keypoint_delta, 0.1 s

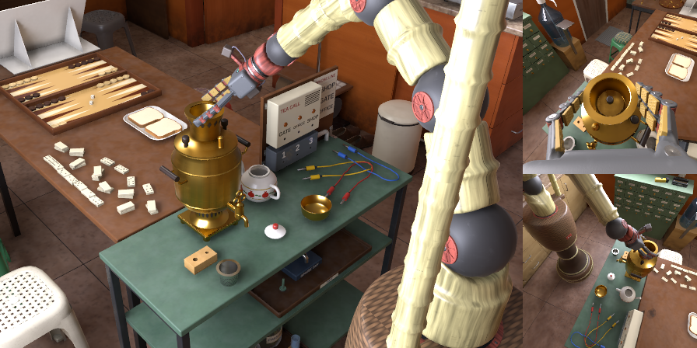R -133 747 1336, -71 70 13, 19 1 98, 102. Camera 1125, 1 58 82, 100 -2 0

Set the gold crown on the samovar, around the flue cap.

R500505499502501510498500490
